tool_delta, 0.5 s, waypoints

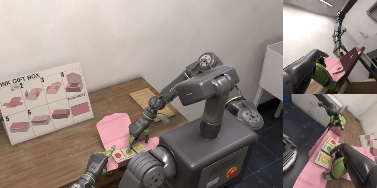R 45 1141 1131, 3 100 -1, -85 2 -52, 46, tips 15 5 125, 15 89 125, 6 44 74, -10 40 66, -21 39 60. L -81 1122 1009, 37 53 76, -23 85 -48, 72, tips 14 13 122, 15 -106 124, 6 -44 74, -10 -40 66, -22 -39 60. Base. Camera 1166, 3 60 80, 100 -5 0

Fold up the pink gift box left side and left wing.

R500498508504501499499t500499500i500499501m500500500r500500500l500500500 L505459490506511506499t500499500i500500500m500500500l500500500 B500500500
